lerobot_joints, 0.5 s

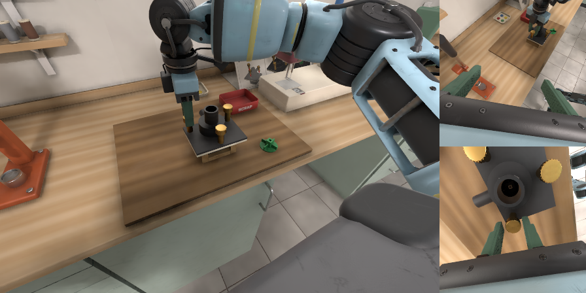R joints 134 28 -97 82 -76 92 155, 571 -156 1024, 0 1 -100, -98 22 0, 34. L joints 117 50 -32 99 -74 99 -14, 484 240 1275, 37 -65 -67, -92 -36 -16, 110. Torso joints 398. Base. Head -29 45. Camera 189 -39 1305, 63 -34 -70, -48 -88 0
{"right_j1.pos": 133.7, "right_j2.pos": 28.4, "right_j3.pos": -97.3, "right_j4.pos": 81.5, "right_j5.pos": -75.8, "right_j6.pos": 92.0, "right_j7.pos": 155.4, "right_grip.pos": 31, "left_j1.pos": 116.9, "left_j2.pos": 49.5, "left_j3.pos": -31.7, "left_j4.pos": 99.2, "left_j5.pos": -73.9, "left_j6.pos": 98.6, "left_j7.pos": -14.2, "left_grip.pos": 100, "t1.pos": 397.8, "forward.pos": 0.0, "left.pos": 0.0, "turn_left.pos": 0.0, "pan.pos": -28.5, "tilt.pos": 44.6}

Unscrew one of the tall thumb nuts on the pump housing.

{"right_j1.pos": 133.0, "right_j2.pos": 28.4, "right_j3.pos": -96.2, "right_j4.pos": 81.5, "right_j5.pos": -76.3, "right_j6.pos": 92.7, "right_j7.pos": 144.2, "right_grip.pos": 13, "left_j1.pos": 116.8, "left_j2.pos": 49.5, "left_j3.pos": -31.7, "left_j4.pos": 99.2, "left_j5.pos": -73.9, "left_j6.pos": 98.6, "left_j7.pos": -14.2, "left_grip.pos": 100, "t1.pos": 397.8, "forward.pos": 0.0, "left.pos": 0.0, "turn_left.pos": 0.0, "pan.pos": -28.5, "tilt.pos": 44.6}
